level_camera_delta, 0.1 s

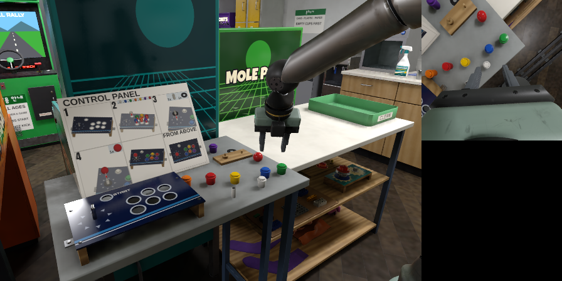R 171 318 720, 4 93 36, 99 0 -10, 48. Base. Camera 456, 0 38 92, 100 1 0

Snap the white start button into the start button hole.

R487516506498483500500 B500500500
